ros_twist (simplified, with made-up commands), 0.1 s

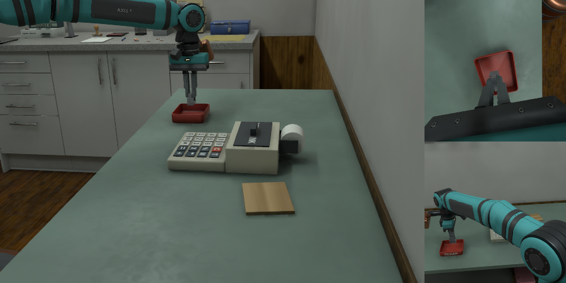R 654 435 83, 0 0 -100, -100 4 0, 9. Camera 903 -825 412, -14 92 -36, 99 13 -3

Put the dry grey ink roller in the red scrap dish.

twist: {linear: {x: 0.000, y: 0.000, z: 0.000}, angular: {x: 0.00, y: 0.00, z: 0.00}}
gripper: {position: 0.000}
